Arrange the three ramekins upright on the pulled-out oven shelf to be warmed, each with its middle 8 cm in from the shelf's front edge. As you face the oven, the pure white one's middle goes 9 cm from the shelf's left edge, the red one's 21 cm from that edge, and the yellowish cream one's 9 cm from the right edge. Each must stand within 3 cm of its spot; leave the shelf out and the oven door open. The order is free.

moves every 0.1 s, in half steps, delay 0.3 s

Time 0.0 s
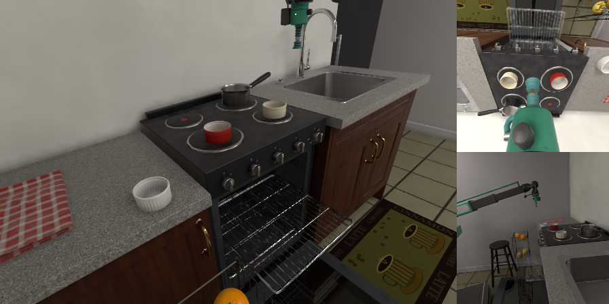C530 R543522412500600500441500419040e558480392

hold
R495502498
R487506493
R472514486
R453522478
R435530469
R420536462
R413540459
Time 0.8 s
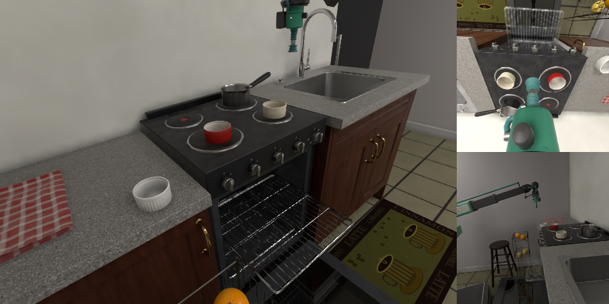C530 R537525409500600500441500419040e552482390

R408542457
R409542459
R408542457
R411540458
R410542456
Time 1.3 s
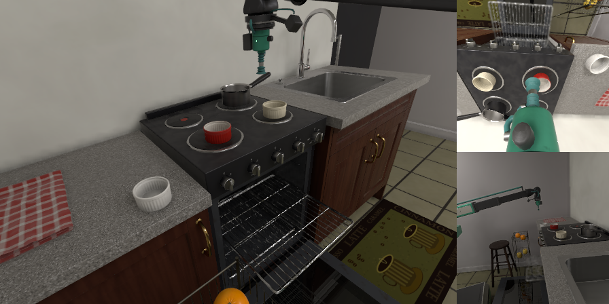C530 R513536397500600500441500419040e531492380

R410544456
R411542458
R408542457
R411544458
R413544459
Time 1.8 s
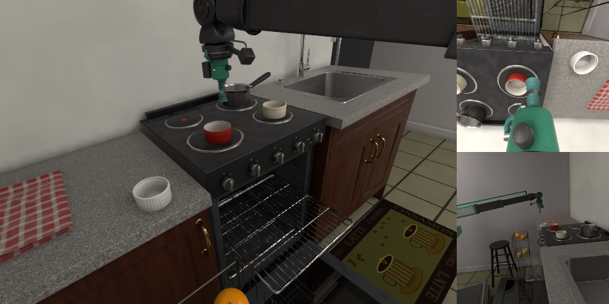C530 R488548386500600500441500419040e508502370

R413546459
R413552459
R414554460
R420558462
R426564465
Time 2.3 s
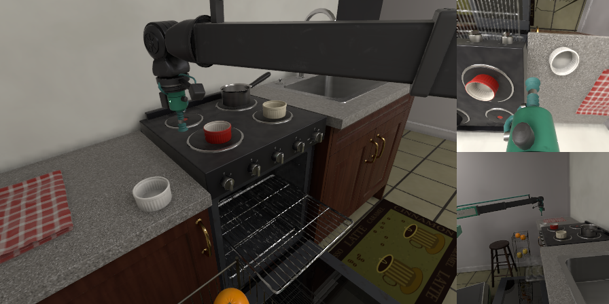C530 R464561374500600500441500419040e485513360

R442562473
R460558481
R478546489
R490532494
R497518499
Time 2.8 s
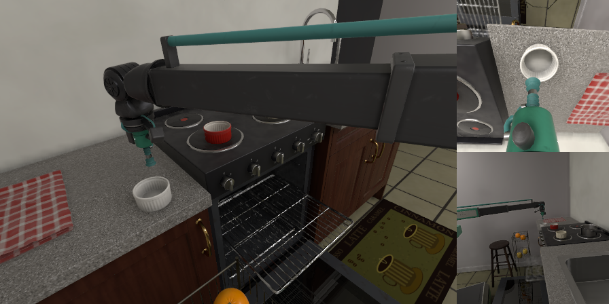C530 R447577366500600500441500419040e468528353

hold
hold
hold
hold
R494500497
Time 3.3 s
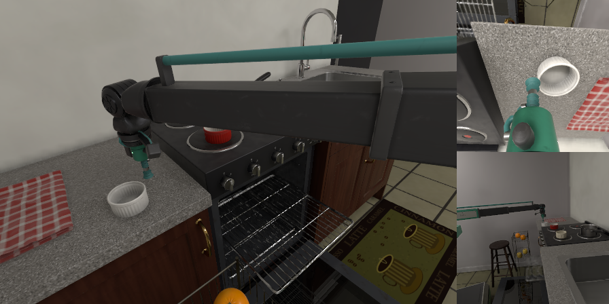C530 R445582365500600500441500419040e467533353

R485500494
R471500489501500502500
R458500486502500504500
R455500484
R458500486501500502500
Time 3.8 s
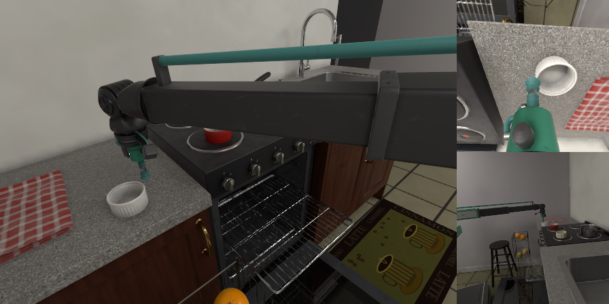C530 R442582363499600500441500419040e464533351

R469498490501500502500
R480498493501500502500
hold
hold
hold
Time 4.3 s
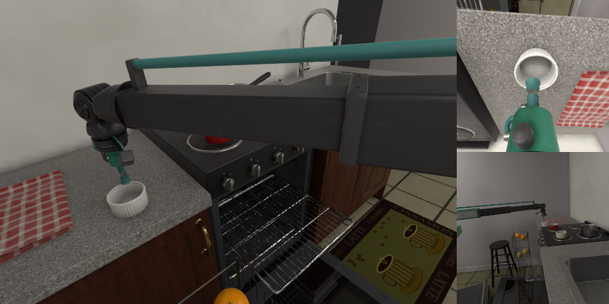C530 R432582360498600501441500419040e456532348

R500500500
R500502500500500500460
R500508500
R500518500
R500536500
R500550500
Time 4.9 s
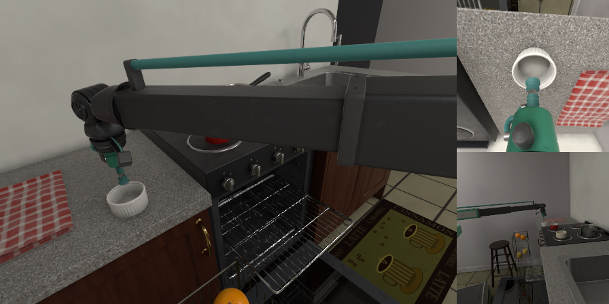C530 R432582360497600502441500419040e456533348

R500554500
R500550500
R500538500
R500528500
R500520500
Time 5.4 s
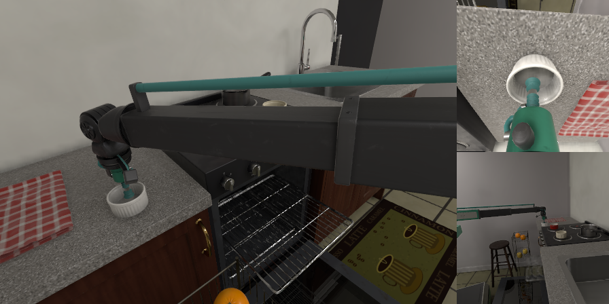C530 R432595360498600501441500419000e456544348

R500514500
hold
hold
R501492502
R501478502
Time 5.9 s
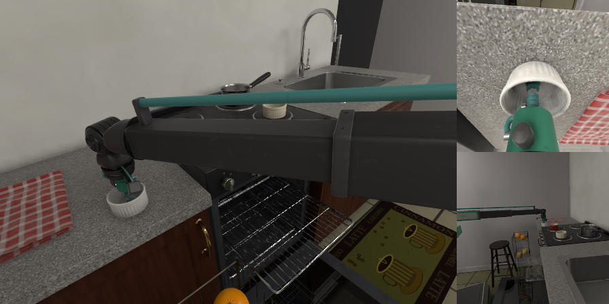C530 R432599360498600501441500419000e455549348

R500452500
R502432499
R506414499
R516404500
R536416503
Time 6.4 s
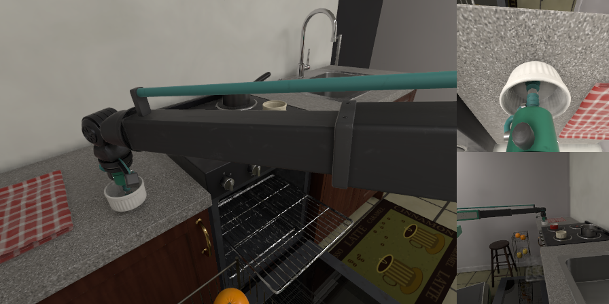C530 R432590360497600502441500419000e456540348

R557442503
R580468504
R596486504
R609496506
R609498506
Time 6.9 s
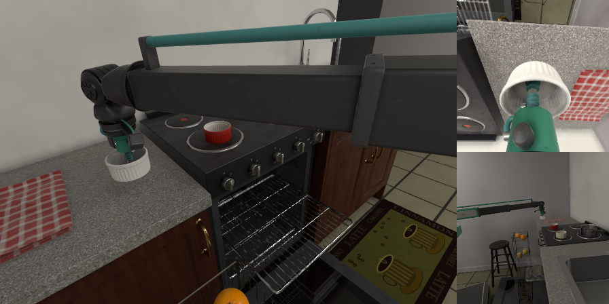C530 R444572361497600501441500419000e468524348

R610500506
R609500506
R609500506
R610504506
R609516506
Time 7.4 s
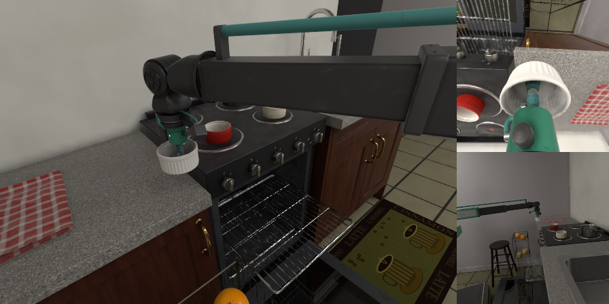C530 R474572363497600501441500419000e497523349

R605530508
R595544511
R585558513
R576574513
R565584514
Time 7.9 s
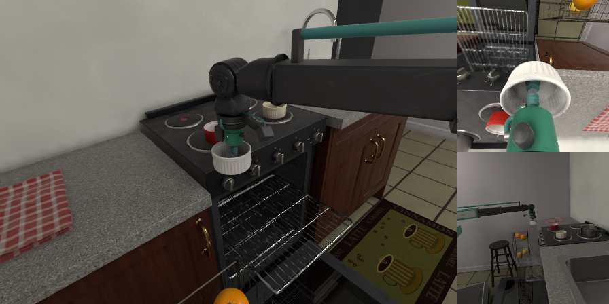C530 R504578365497600501441500419000e525529350

R552594512
R543600513
R535604515
R528604514
R523606513
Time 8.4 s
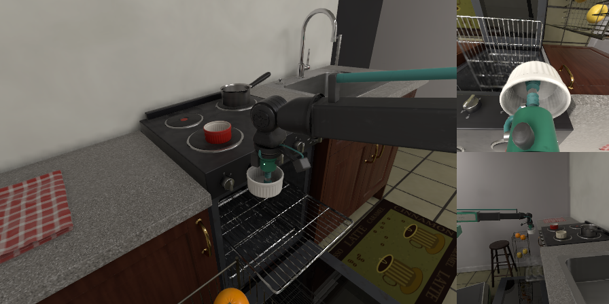C530 R520602369497600501441500419000e540550352

R520604512499500498500
R518608513
R516606512
R515608510
R511604508
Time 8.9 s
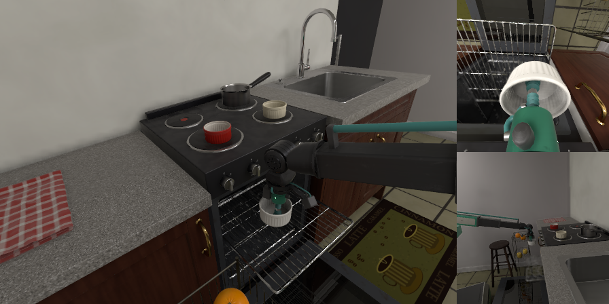C530 R527632372498600501441500419000e545576356

R507604505
R504598503
R503584501
R503566501
R500550500
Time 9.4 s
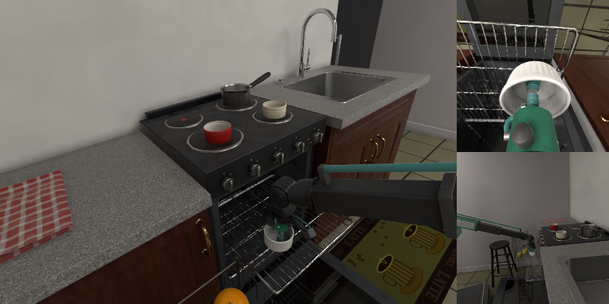C530 R529662374498600501441500419000e547603358

R500536500
R500522500
R500514500
hold
hold
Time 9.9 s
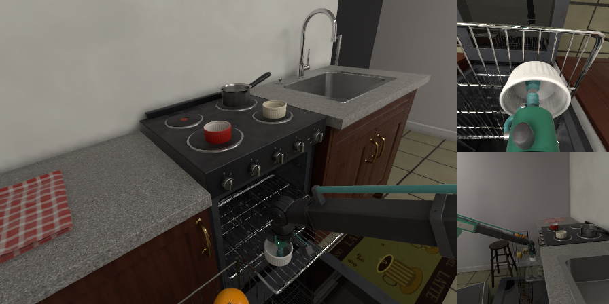C530 R529675374498600501441500419000e547615359

R500498500
hold
hold
R500502500
R500504500
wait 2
R500504500500500500530
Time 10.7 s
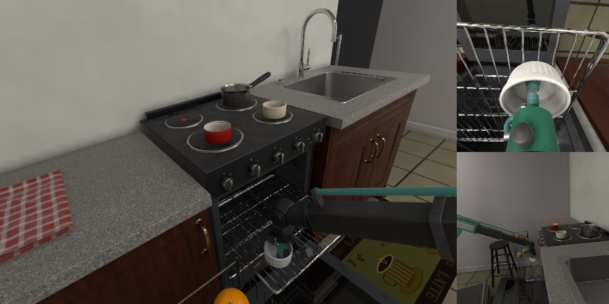C530 R529676374498600501441500419000e546616359

hold
hold
hold
hold
hold
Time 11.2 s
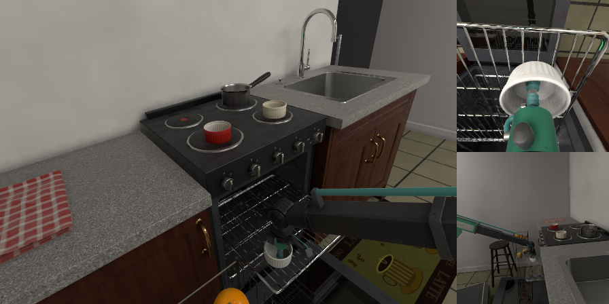C530 R529676374499600501441500419040e546616359

R500494500
R500486500
R500468500
R502448499
R502428499
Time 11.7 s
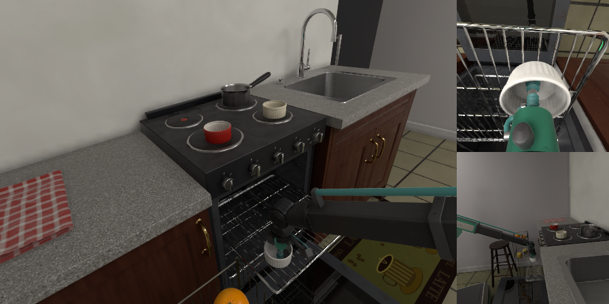C530 R529675374498600501441500419040e546615359

R500408500
R500398500
R497392499
R497394499
R499396498
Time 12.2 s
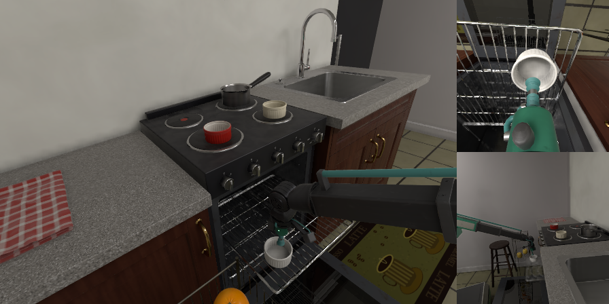C530 R529654374498600501441500419040e547596358

R499396498
R497392499
R497394499499500498500
R496392500
R495396503
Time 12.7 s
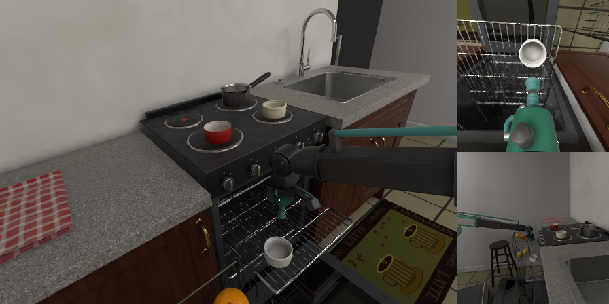C530 R529625374498600501441500419040e547570357

R490396508
R485396515
R479400521
R472404532
R463412541
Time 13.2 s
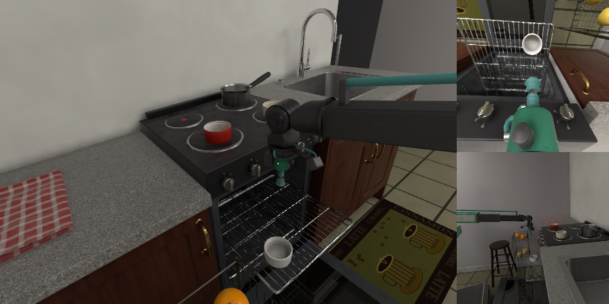C530 R527596375499600501441500419040e545544358

R454422553
R446436564
R441454571
R433468578
R433484578499500498500
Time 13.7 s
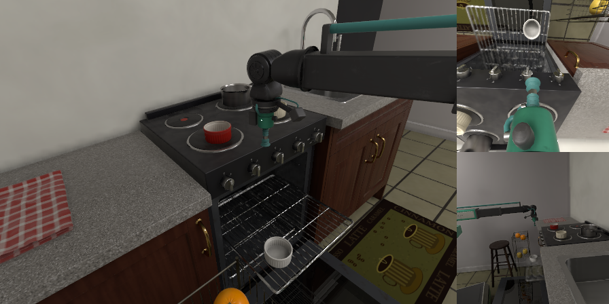C530 R516573388499600500441500419040e534524370

R432496581
R432502581
R435504577
R443504570
R452504558
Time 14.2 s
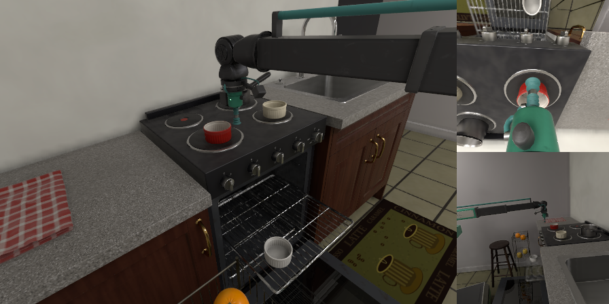C530 R497568409500600500441500419040e515520392

R466502542
R478500526
R489500513
hold
hold
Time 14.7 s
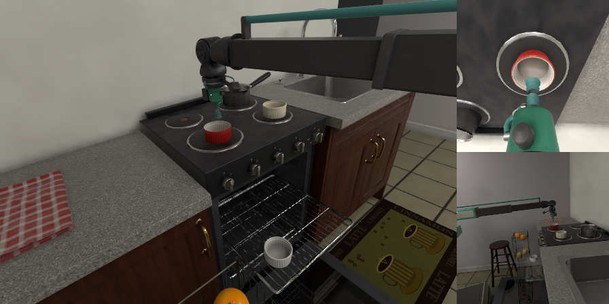C530 R486569423500600500441500419040e504521406

R500500500
hold
R500504500500500500460
R500512500
R500526500
R498544501
R498552501
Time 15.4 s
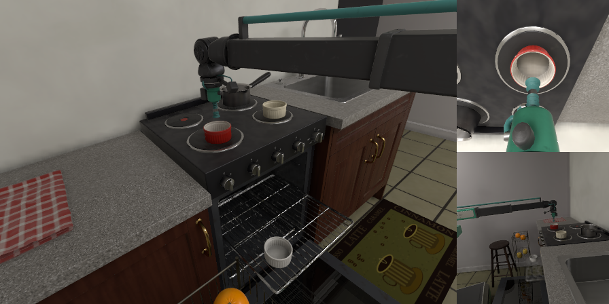C530 R485570424500600500441500419040e503522406

R500552500
R500544500
R500534500
R500522500
R500514500
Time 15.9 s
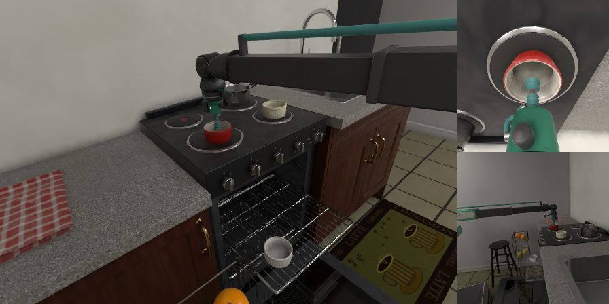C530 R485582424500600500441500419000e503534407

R500508500
hold
R500502500
hold
hold
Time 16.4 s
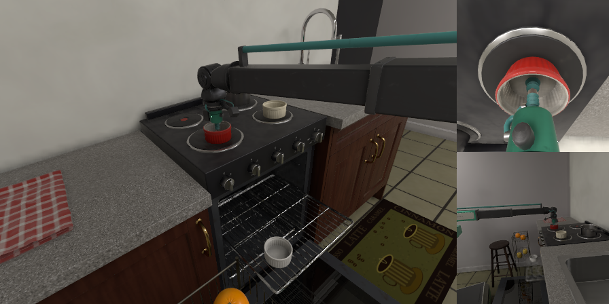C530 R485587424500600500441500419000e503537407

R500492500
R502478499
R511456492
R524442482
R546444468
R565456453
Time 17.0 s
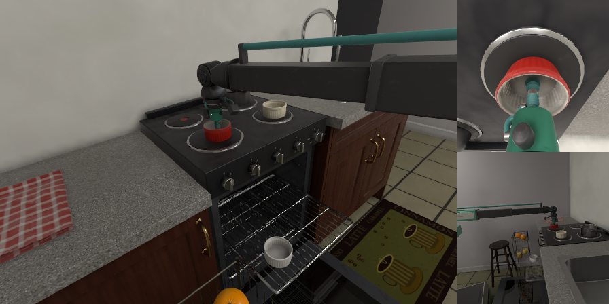C530 R486582423500600500441500419000e504533406

R580474442
R587488438
R592496436
R588500436
R589510437
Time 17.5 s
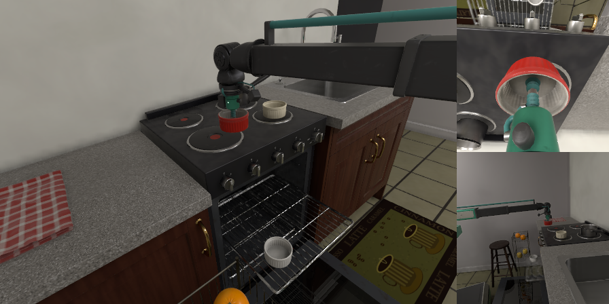C530 R504573410500600500441500419000e522524392

R590522439
R585538447
R581556456
R570576466
R558586477
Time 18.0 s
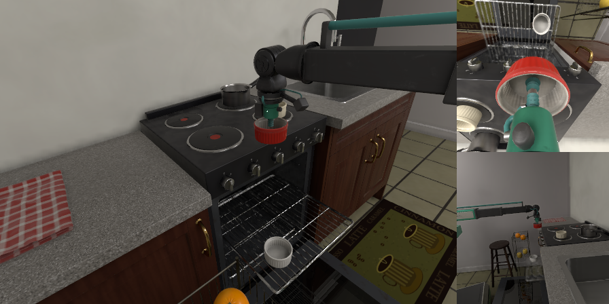C530 R528577394500600500441500419000e546528376

R549596485
R540602494
R531606503
R524606507
R519608510
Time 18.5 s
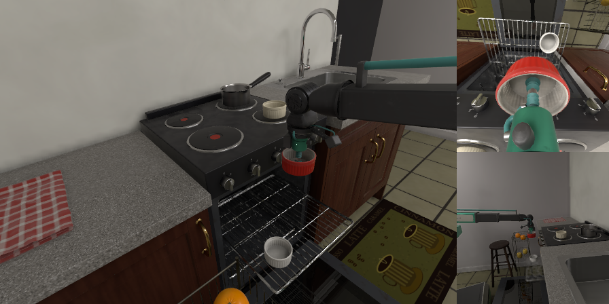C530 R544602388500600500441500419000e561550369

R516608512
R514608513
R515608510
R512608509
R509608509
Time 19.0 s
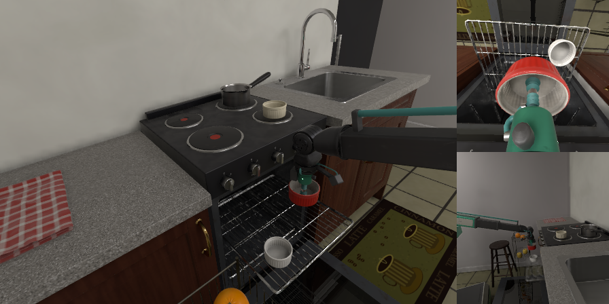C530 R549632391500600500441500419000e565577372

R506608506
R504602503
R503582501
R502568499
R500550500
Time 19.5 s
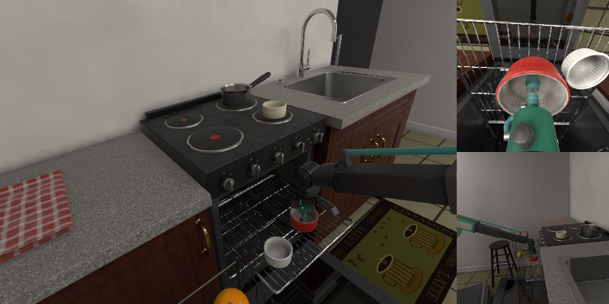C530 R552662393500600500441500419000e566603375

R498534501
R500522500
R500514500
R500506500
hold
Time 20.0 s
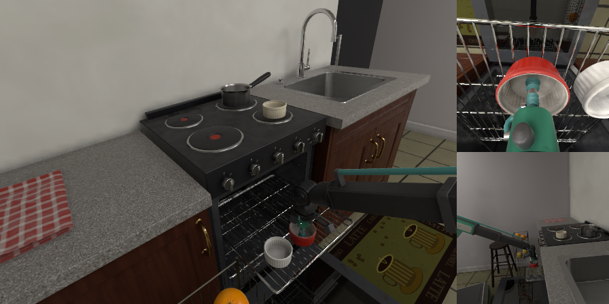C530 R552675393500600500441500419000e566615375

hold
R500504500500500500530
hold
hold
hold
R500500500
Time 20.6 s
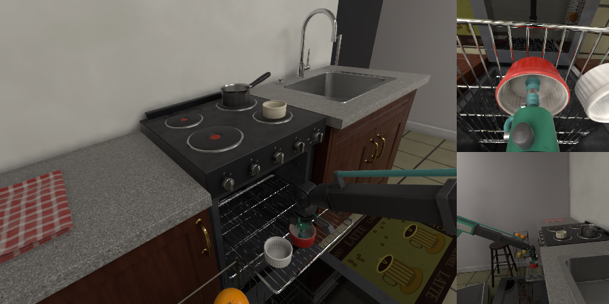C530 R552676393500600500441500419000e566616376

hold
R500494500
R500484500
R500466500
R500444500
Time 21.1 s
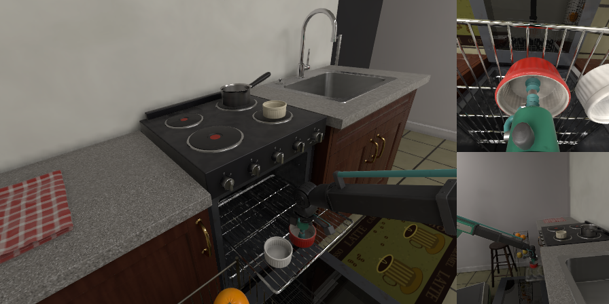C530 R552676393500600500441500419040e566616375

R500424500
R503404501
R505394502
R507390505
R508392507
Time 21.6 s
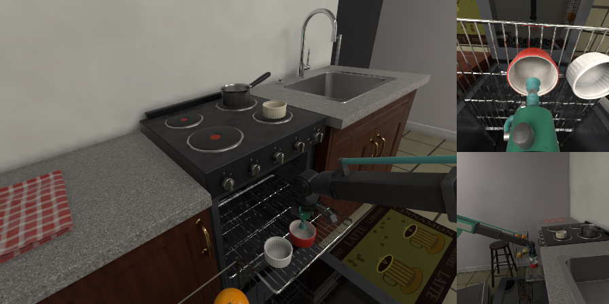C530 R552659393500600500441500419040e566601375

R509390509
R512394509
R515390510
R514390513
R512392514
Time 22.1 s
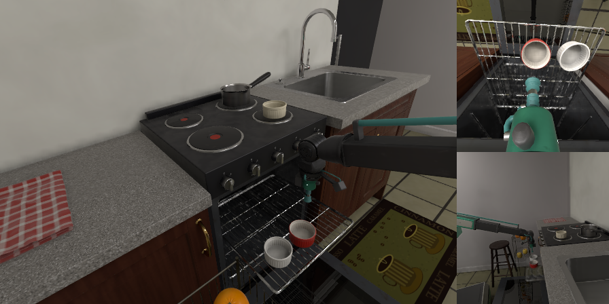C530 R554629395500600500441500419040e569574376

R512392518
R511396524
R505396534
R501400543
R496406555
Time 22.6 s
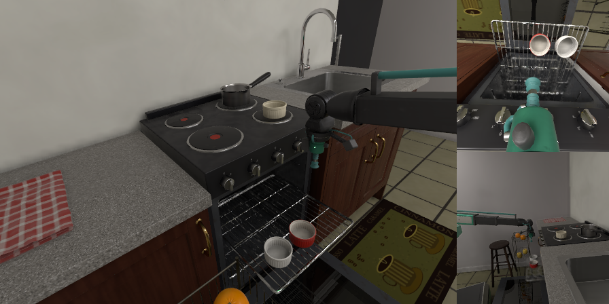C530 R558599399500600500441500419040e573547379

R490418565
R484430575
R477444588
R473460597
R468476600
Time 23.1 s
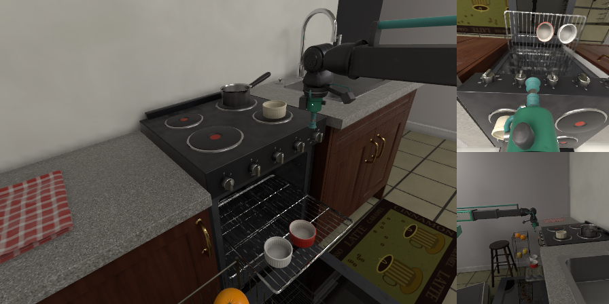C530 R556574415500600500441500419040e570526395

R465490602
R462498605
R463504603
R464504600
R467504589
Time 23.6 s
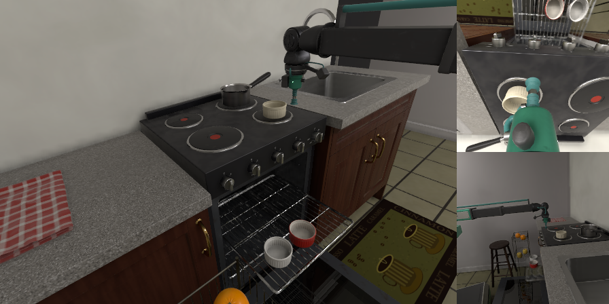C530 R547568443500600500441500419040e561520422

R472502574
R480502554
R487502535
R494500517
R498500508
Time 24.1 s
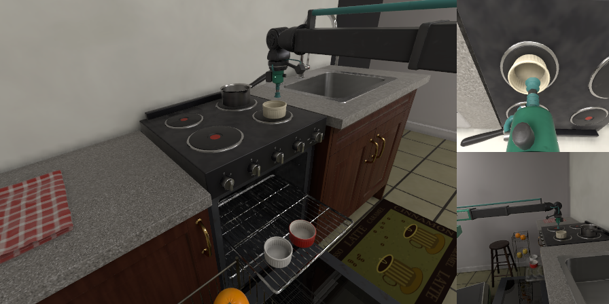C530 R539569465500600500441500419040e552521444

hold
hold
hold
R499508498500500500460
R500518500
R500536500
